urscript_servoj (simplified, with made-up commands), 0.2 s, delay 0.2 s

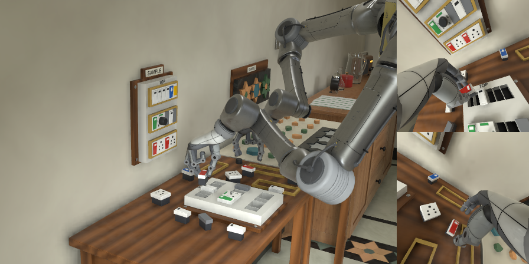R joints 67 47 -119 121 17 -81 142, 509 -183 79, 0 0 -100, 92 -39 0, 68, tips 12 9 134, 25 93 135, 7 93 135, -11 43 71. L joints 23 22 -45 106 2 -81 56, 601 103 112, 1 -3 -100, -100 0 -1, 16, tips 16 -33 134, 25 -64 136, 7 -65 135, -11 -47 60. Torso joints 871. Camera 269 1413 647, 25 -92 -29, -96 -26 2
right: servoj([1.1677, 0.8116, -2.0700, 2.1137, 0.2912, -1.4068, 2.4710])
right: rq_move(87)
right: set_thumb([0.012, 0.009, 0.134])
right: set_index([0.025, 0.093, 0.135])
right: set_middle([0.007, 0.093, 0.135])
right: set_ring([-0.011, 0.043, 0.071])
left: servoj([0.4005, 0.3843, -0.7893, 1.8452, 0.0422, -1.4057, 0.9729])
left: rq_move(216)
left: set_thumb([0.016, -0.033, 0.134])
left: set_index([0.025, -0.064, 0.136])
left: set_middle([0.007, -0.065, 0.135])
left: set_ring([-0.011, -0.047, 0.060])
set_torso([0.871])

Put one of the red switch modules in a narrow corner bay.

right: servoj([1.1669, 0.8099, -2.0701, 2.1103, 0.2912, -1.4053, 2.4708])
right: rq_move(86)
right: set_thumb([0.012, 0.008, 0.134])
right: set_ring([-0.011, 0.044, 0.071])
left: servoj([0.2235, 0.2239, -0.7734, 1.9449, -0.3492, -1.8202, 1.3762])
left: rq_move(252)
left: set_thumb([0.017, -0.063, 0.123])
left: set_index([0.023, -0.047, 0.129])
left: set_middle([0.006, -0.053, 0.130])
left: set_ring([-0.011, -0.046, 0.060])
